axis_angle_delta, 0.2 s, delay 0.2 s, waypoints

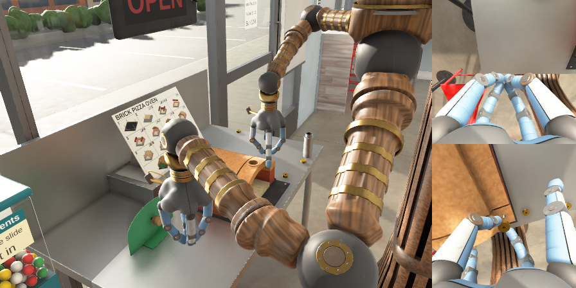R 490 -143 156, 0 0 -100, -91 -42 0, 21, tips 0 -20 178, 123 0 175, 0 21 178, -121 0 175. L 451 479 199, 0 0 -100, 71 -71 0, 5, tips 0 12 179, 13 0 180, 0 -12 179, -14 0 180. Base. Camera 31 1024 787, 47 -77 -43, -86 -50 -4

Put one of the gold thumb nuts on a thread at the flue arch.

right position: 0.0 0.0 -0.5; rotation: 0.21 -0.30 -0.93 0.8; gripper: 0.7; thumb: 0.0 1.0 -0.5; index: 0.6 0.0 -0.3; middle: 0.1 -1.4 -0.7; ring: 0.0 0.0 0.0
left position: 0.0 -0.1 0.0; gripper: 0.4; thumb: 0.0 -0.1 0.0; index: -0.1 0.0 0.0; middle: 0.1 0.0 0.0; ring: 0.1 0.0 -0.1
base: 0.0 0.0 0.0
